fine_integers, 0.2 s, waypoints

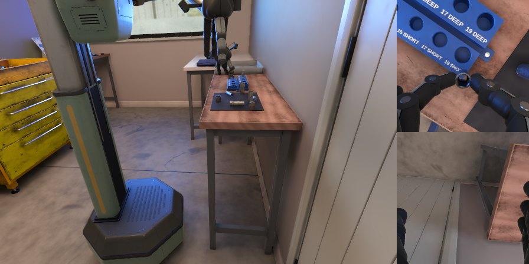R 435 -313 1063, 0 0 -100, 0 100 0, 126, tips 0 -75 145, 23 74 147, 0 74 147, -23 74 147. L 579 262 896, 33 12 -94, 34 -94 -1, 12, tips 0 16 144, 23 -87 142, 0 -14 146, -23 -79 144. Base. Camera 354 -914 1128, 3 90 -44, 100 -5 -5
43546,-31337,106253,-8,-31391,-18,12610,0,-7530,14509,2303,7363,14674,0,7363,14674,-2303,7363,14674,57948,26241,89575,-29842,-5148,-5377,1161,0,1581,14369,2303,-8663,14152,0,-1350,14561,-2303,-7888,14433,0,0,0

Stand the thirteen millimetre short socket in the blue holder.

43547,-31316,106276,-8,-31398,-12,12610,0,-7528,14510,2303,7360,14675,0,7360,14675,-2303,7360,14675,59701,31377,89358,-29772,-5362,-5365,0,0,-544,13304,2303,-8654,14159,0,1826,12677,-2303,-7851,14450,-8,5,0
